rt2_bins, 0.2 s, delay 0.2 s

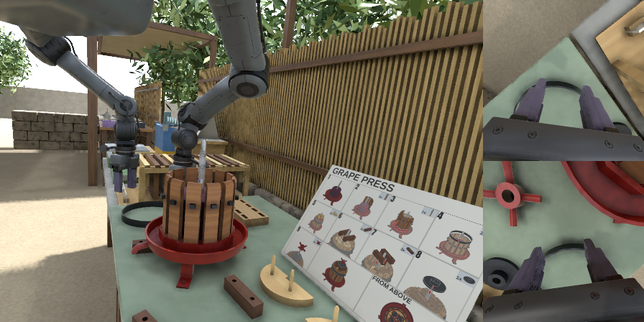R 429 10 85, 0 0 -100, -100 0 0, 60. L 427 252 87, 0 0 -100, 100 0 0, 52. Base. Camera -335 -479 396, 92 35 -18, 37 -93 9

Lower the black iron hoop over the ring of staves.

0 128 132 113 130 128 128 92 129 125 112 128 128 128 93 128 128 128
